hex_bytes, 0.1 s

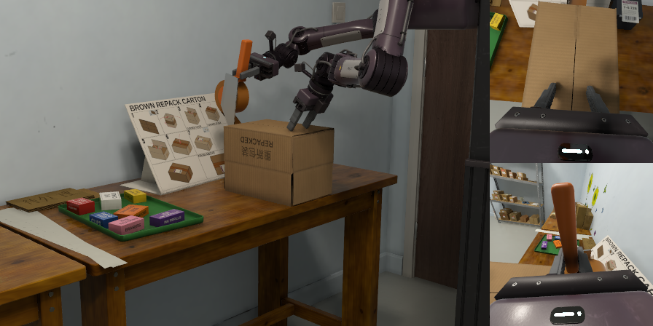R -16 165 2089, -72 23 -65, -69 -24 68, 22. L 158 301 1932, -39 84 38, 70 0 72, 60. Base. Camera 520, 0 21 98, 100 0 0

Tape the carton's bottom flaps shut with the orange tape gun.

7F57AB7FD800800800FFA80080080080080080074A800800800
